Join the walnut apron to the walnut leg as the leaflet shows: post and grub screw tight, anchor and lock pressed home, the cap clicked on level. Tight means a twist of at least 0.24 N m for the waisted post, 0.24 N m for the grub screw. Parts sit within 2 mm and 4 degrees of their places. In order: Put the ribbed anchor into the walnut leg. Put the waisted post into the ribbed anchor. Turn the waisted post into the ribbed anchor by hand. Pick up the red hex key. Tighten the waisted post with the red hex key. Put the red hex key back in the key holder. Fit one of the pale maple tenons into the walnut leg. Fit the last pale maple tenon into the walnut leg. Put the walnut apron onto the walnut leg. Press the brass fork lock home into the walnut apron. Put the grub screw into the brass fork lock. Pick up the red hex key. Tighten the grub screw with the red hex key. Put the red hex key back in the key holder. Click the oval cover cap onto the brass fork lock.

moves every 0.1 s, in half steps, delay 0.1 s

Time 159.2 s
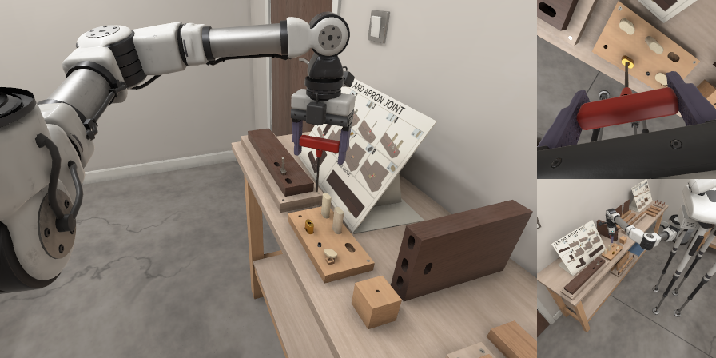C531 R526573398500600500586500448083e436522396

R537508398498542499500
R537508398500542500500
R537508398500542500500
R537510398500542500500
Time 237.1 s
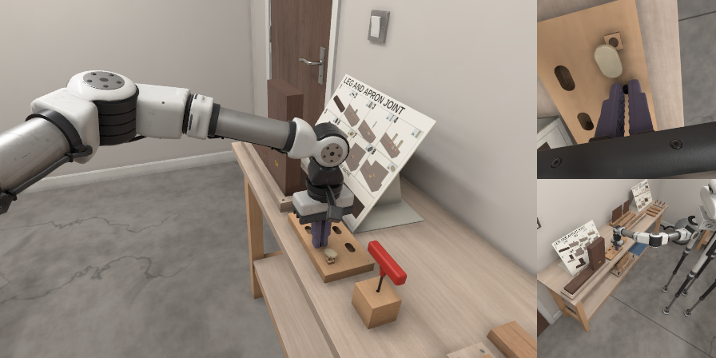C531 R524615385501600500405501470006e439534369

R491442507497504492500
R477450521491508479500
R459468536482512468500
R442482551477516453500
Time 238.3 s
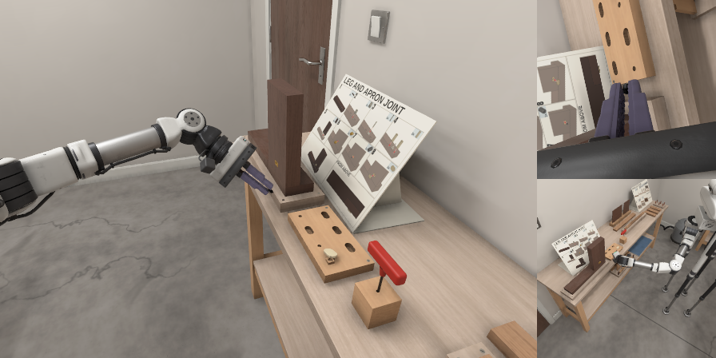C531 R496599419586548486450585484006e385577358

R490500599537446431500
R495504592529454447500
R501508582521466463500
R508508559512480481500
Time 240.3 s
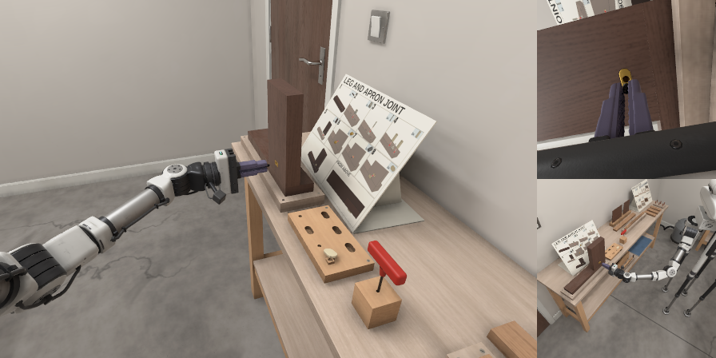C531 R495600446595500530500600500006e397599348

R507498503
R509498504
R509500504
R509500504
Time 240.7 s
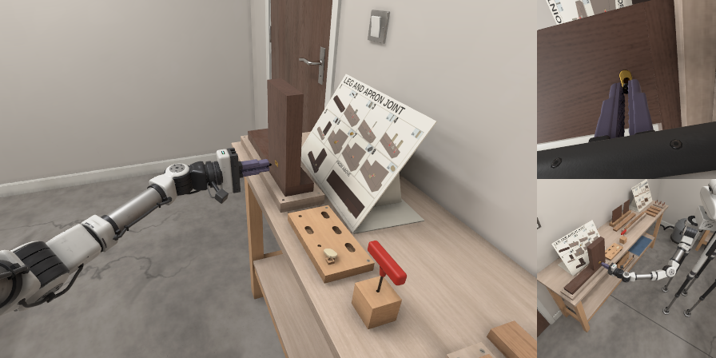C531 R497599446595500530500600500006e399598349

R511500504
R511500504500498500500
R511500504
R510500502
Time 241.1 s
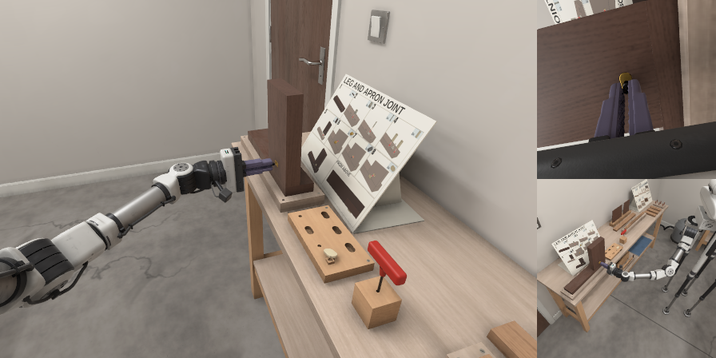C531 R499599447595500531500600500006e401598350

R512500502
R511500504
R511500504
R507500503
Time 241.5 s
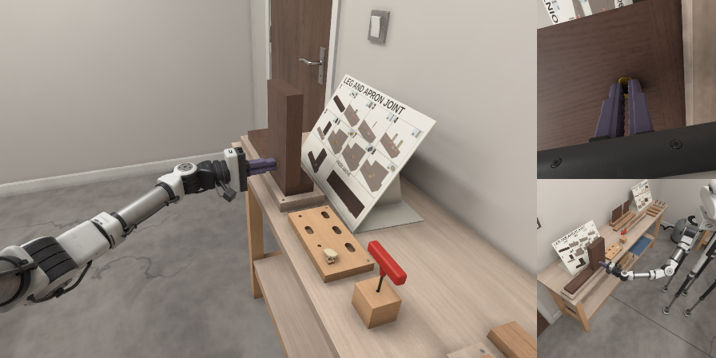C531 R502599448595500531500600500006e403597351

R500500500
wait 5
R500500500500500500540
R500500500500500500540
R500500500500500500540
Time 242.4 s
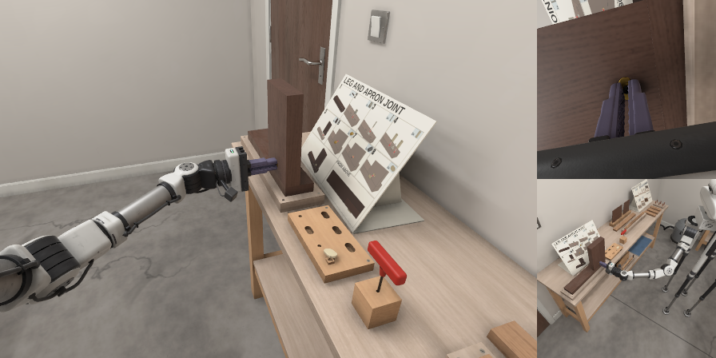C531 R502599448595500531500600500006e403597351

R500500500500500500540
R500500500500500500540
R500500500500500500540
R500500500500500500540
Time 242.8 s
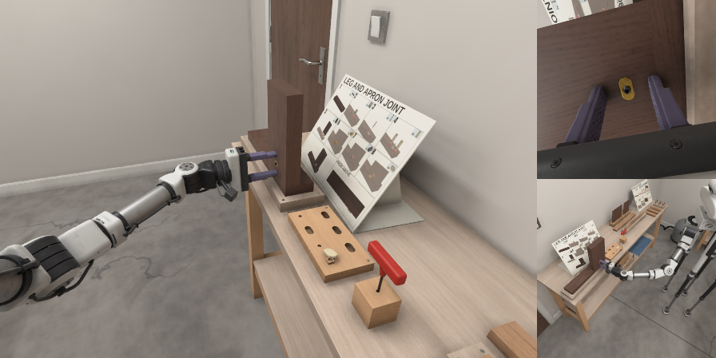C531 R502599448595500531500600500046e403597351

R500500500500500500540
R500500500500500500540
R500500500500500500540
R500500500500500500535
hold
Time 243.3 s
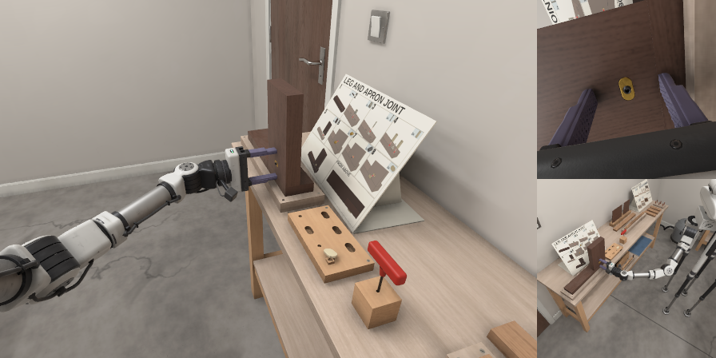C531 R502599448595500531500600500075e402597351

hold
hold
hold
hold
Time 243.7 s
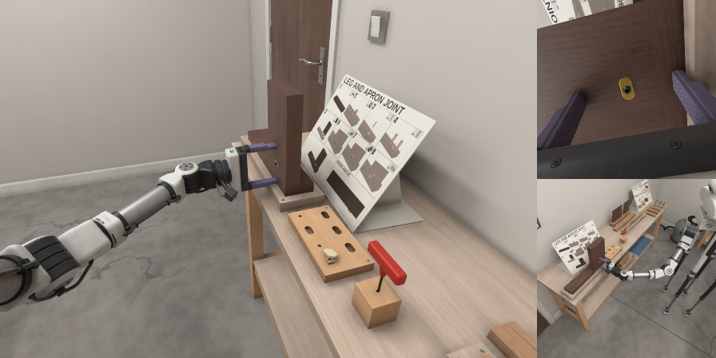C531 R502599448595500531500600500095e402597351

hold
R493500497
R481500495
R465500486
R449498476501502503500
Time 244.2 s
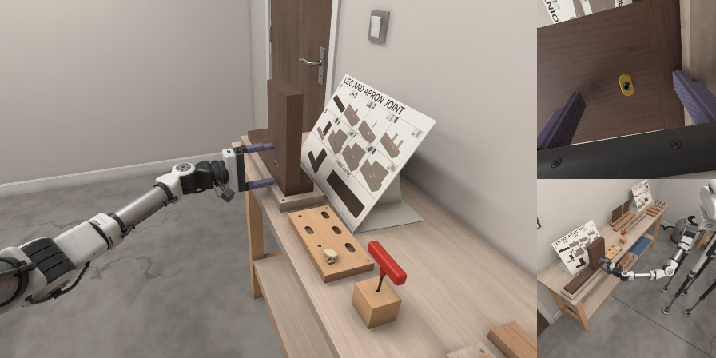C531 R498599447595500531500600500095e399598349

R455492461504510512500
R479482443506518524500
R508476422510528536500
R525472402513536545500
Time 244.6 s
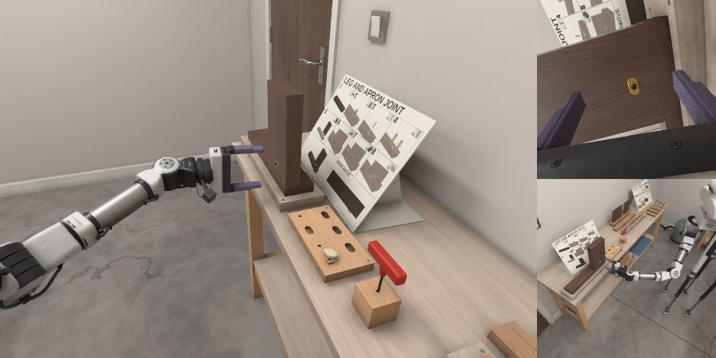C531 R492597437597510523489599504095e390597347

R529470391513542550500
R528468387513546550500
R528468387514550548500
R528468387513552545500
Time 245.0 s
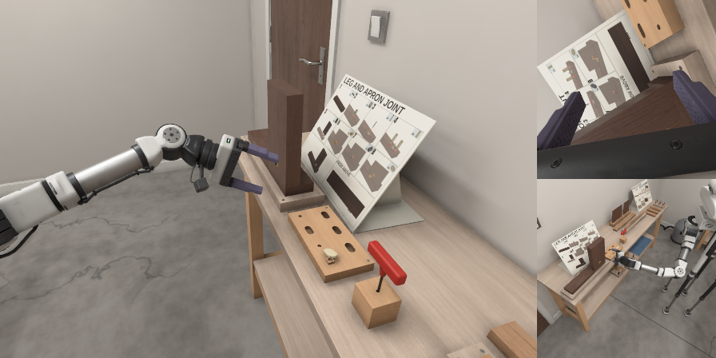C531 R499590412589546494456587523095e380574357

R532468388513552544500
R538470390516550542500
R546476396521544540500
R554484403524540537500
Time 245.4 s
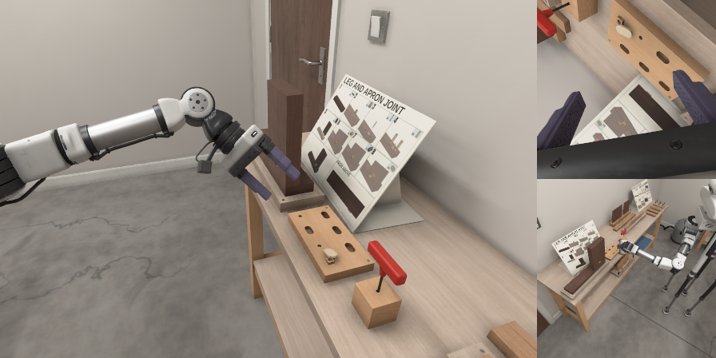C531 R506585392568569475446570546095e386559364

R562490410528536534500
R567494414531532531500
R570496418534530530500
R570498422534530530500
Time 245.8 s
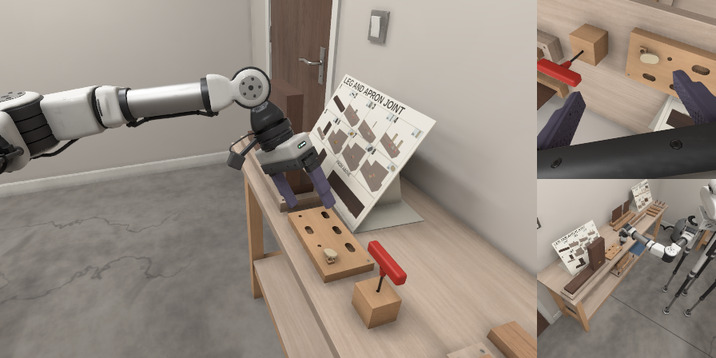C531 R521583372539590479447540575095e409537372

R572498423531530531500
R572498423528532532500
R569496426525530531500
R562496434521528529500
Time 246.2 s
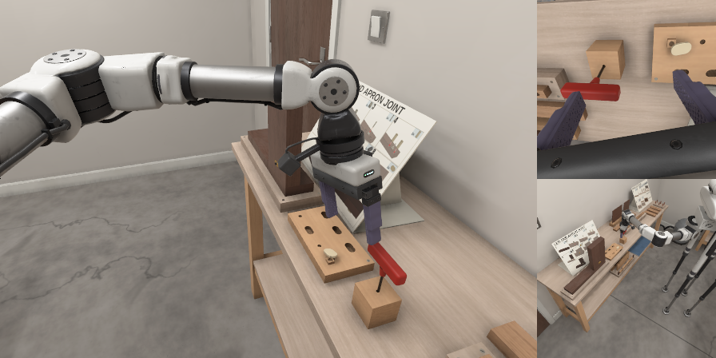C531 R536583356514599493459512591095e438524368

R545496449516522525500
R531496465511514517500
R515498482505508508500
R507500494
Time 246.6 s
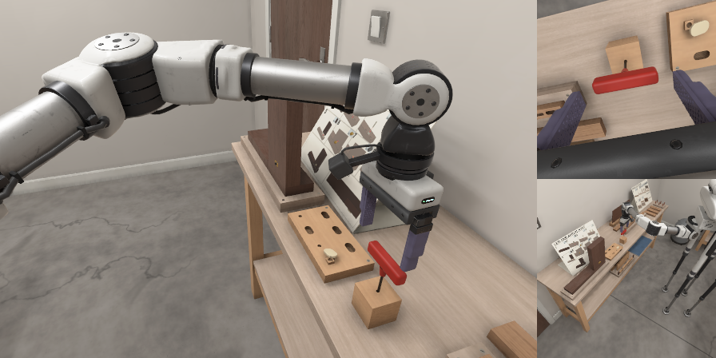C531 R543582348500600500469500595095e453521362

hold
hold
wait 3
R497500501
hold
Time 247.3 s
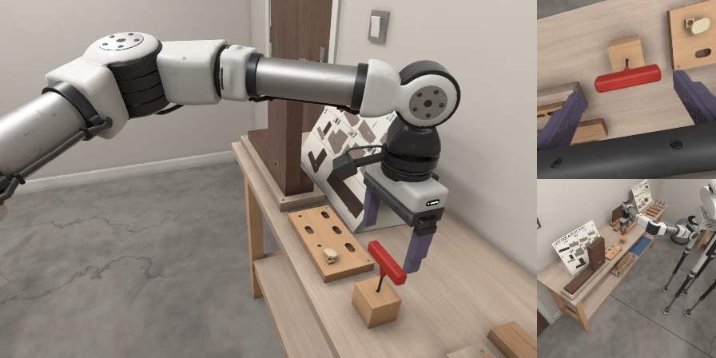C531 R543582348500600500470500595095e455521361

hold
hold
R502510501
R504522501499500502500
R504540500
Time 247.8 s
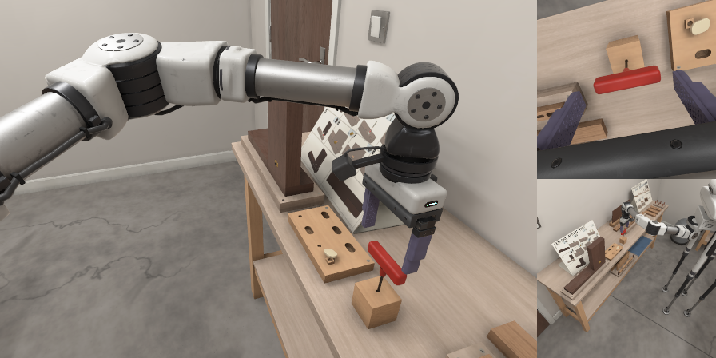C531 R544584348500600500470500595095e455522361

R504554500499502502500
R504560501
R502554501
R500542500
